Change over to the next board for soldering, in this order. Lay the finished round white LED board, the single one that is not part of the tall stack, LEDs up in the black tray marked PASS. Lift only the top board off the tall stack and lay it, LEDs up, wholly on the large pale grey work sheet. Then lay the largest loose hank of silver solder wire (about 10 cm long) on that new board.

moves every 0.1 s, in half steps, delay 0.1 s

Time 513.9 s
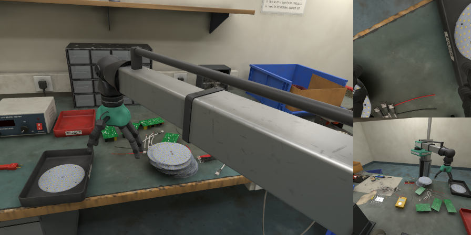C526 R463600401500600500400500502126t519426647i518574647m482573647r482426647e479539382

R575500517500436500500
R575500517500436500500
R575500517500434500500
R576500519502434499500
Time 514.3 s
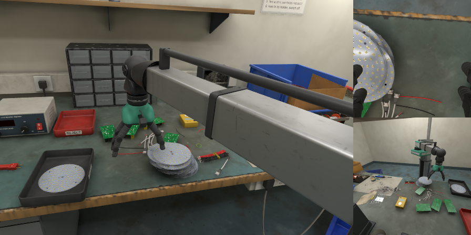C526 R479600405500600500411499454126t519426647i518574647m482573647r482426647e494539385

R576500519502436499500
R573500518500436500500
R567500516499442498500
R557500513499450498500
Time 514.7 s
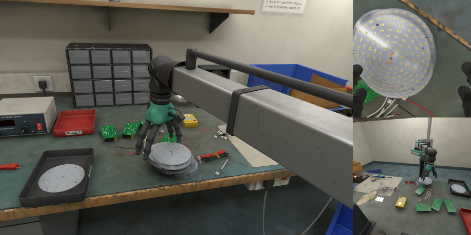C526 R495600409500600500441500419126t519426647i518574647m482573647r482426647e508539388

R540500508500464500500
R523500506502478499500
R511500503502490499500
hold
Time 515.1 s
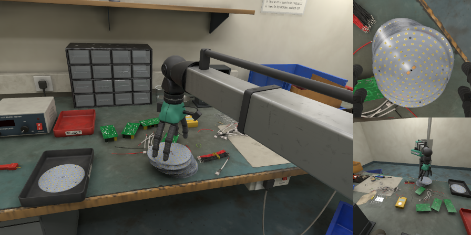C526 R501600410500600500458500409126t519426647i518574647m482573647r482426647e514539389

hold
hold
R500504500
R500518500e500518500
R500534500e500532500
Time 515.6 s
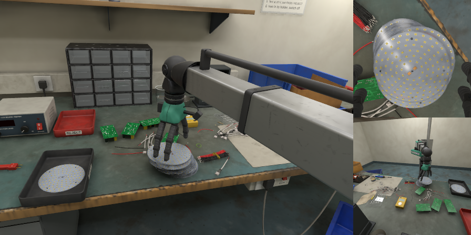C526 R502601410500600500458500409126t519426647i518574647m482573647r482426647e514540389

R500540500e500540500
R500532500e500532500
R500518500e500518500
hold
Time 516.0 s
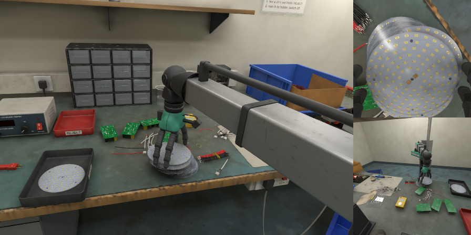C526 R501608410500600500458500409126t519426647i518574646m482573647r482426647e514547389

hold
Rt500503500i500496501m500497500r500502500
Rt500511500i500488501m500489500r500511500
Rt500503501i500493503m500495502r500505502
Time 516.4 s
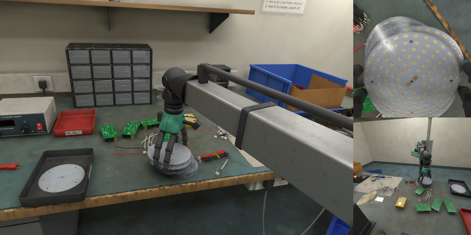C526 R501609410500600500458500409126t519430647i518573646m482571646r482429647e514547389

R500500500t500504502i500489504m500491504r500508503
Rt500502502i500491504m500489505r500510504
Rt500508501i500485503m500486503r500514503
Rt500509501i500485503m500485503r500515503
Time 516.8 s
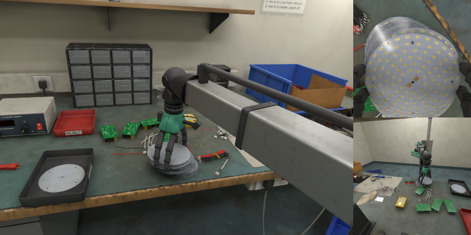C526 R501609410500600500458500409122t519432648i518570648m482570648r482430647e514547389

Ri500484503m500484503r500516503
Ri500486503r500516504
Rm500483504
R499492503e499492498
R499478503e499476498
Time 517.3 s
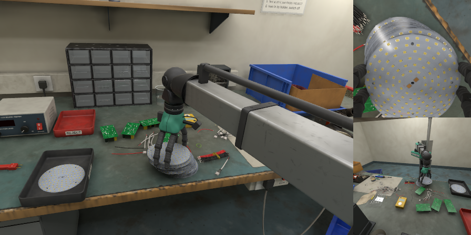C526 R501608410500600500458499409117t519434648i518567648m482569647r482431648e514547389

R500464500e499464498
R501462497e501462497
R500472500e499472498
R500488500
